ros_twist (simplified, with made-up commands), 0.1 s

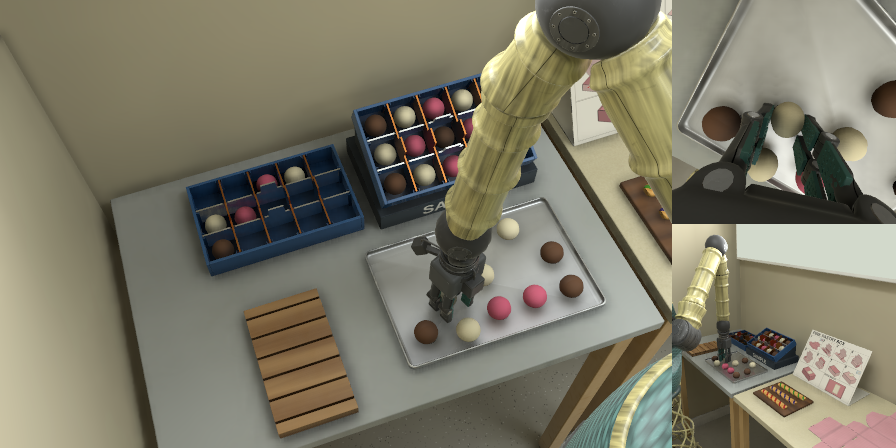R 503 -144 893, 0 1 -100, -13 -99 -1, 38. Base. Camera 180 387 2100, 41 -35 -84, -72 -69 -6

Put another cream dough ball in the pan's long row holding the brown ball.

twist: {linear: {x: 0.004, y: 0.004, z: 0.106}, angular: {x: 0.00, y: 0.00, z: 0.00}}
gripper: {position: 0.037}
cmd_vel: {linear: {x: 0.000, y: 0.000}, angular: {z: 0.00}}
